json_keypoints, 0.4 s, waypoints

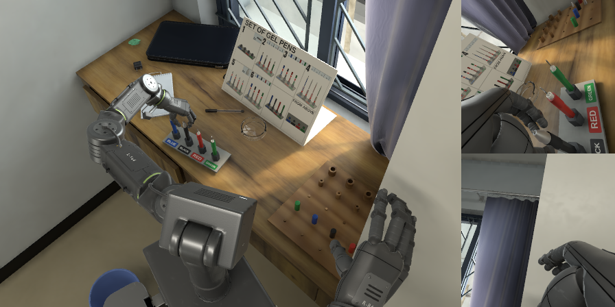R 235 -120 1640, 53 74 -42, 65 -3 76, 81, tips 13 -10 103, 18 89 104, 3 90 105, -11 90 102, -24 88 86. L 247 668 1007, 0 0 -100, -87 49 0, 21, tips 13 -23 104, 20 -56 105, 5 -57 105, -8 -34 55, -18 -33 50. Base. Camera 5 -276 2165, 22 53 -82, 87 -49 -8
{"right": {"points": [171.4, -208.5, 1690.7, 202.4, -118.8, 1601.7, 267.3, -121.4, 1678.5], "thumb": [12.6, -10.4, 103.3], "index": [17.7, 89.0, 104.3], "middle": [3.3, 89.6, 105.3], "ring": [-10.5, 89.9, 102.2], "little": [-23.7, 87.9, 85.8]}, "left": {"points": [246.7, 667.5, 1126.6, 228.8, 677.7, 1006.6, 265.0, 657.5, 1006.7], "thumb": [12.6, -22.5, 104.0], "index": [20.1, -56.4, 105.4], "middle": [5.4, -56.8, 104.8], "ring": [-8.2, -33.7, 55.2], "little": [-18.2, -32.6, 49.6]}, "base": [0.0, 0.0, 0.000]}

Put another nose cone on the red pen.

{"right": {"points": [171.6, -208.7, 1690.6, 202.5, -118.9, 1601.7, 267.5, -121.7, 1678.4], "thumb": [12.5, -10.3, 103.3]}, "left": {"points": [248.2, 663.4, 1163.2, 230.1, 673.6, 1043.2, 266.5, 653.2, 1043.3], "thumb": [12.4, -22.4, 104.0], "index": [20.2, -55.8, 105.3], "middle": [5.4, -57.2, 104.5], "ring": [-8.2, -33.7, 55.6], "little": [-17.3, -32.4, 49.3]}, "base": [0.1, 0.0, 0.000]}
